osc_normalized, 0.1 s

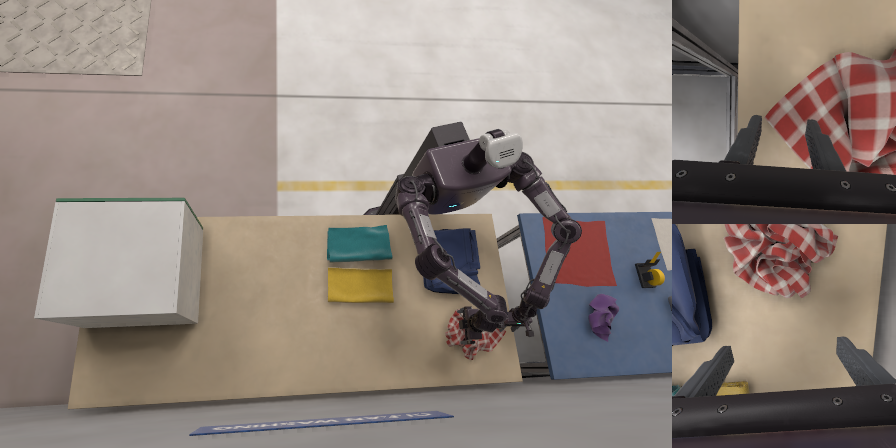R 586 -102 1062, 0 0 -100, 96 -28 0, 109. L 655 173 881, 32 -10 -94, -28 -96 0, 46. Base. Camera 544 -795 2686, -29 19 -94, 28 95 10

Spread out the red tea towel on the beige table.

[0.002, -0.002, -0.001, 0.000, 0.000, 0.000, -0.98, 0.012, -0.007, -0.051, 0.000, 0.000, 0.000, 0.17, 0.000, 0.000, 0.000]
